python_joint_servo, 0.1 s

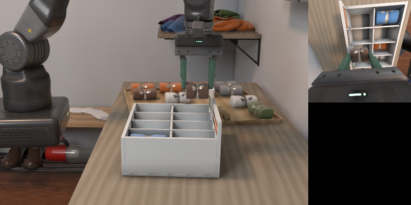R joints 24 40 72 0 68 72, 539 -288 180, 0 0 -100, -99 10 0, 54. Torso joints 425. Base. Camera 363 -1267 419, 7 96 -28, 100 -7 0
arm.servo_j([0.426, 0.701, 1.256, 0.003, 1.184, 1.248])
arm.gripper.move(0.054)
torso.move(0.425)
base.move(0.000, 0.000, 0.000)

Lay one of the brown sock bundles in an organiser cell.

arm.servo_j([0.490, 0.721, 1.225, 0.003, 1.197, 1.201])
arm.gripper.move(0.045)
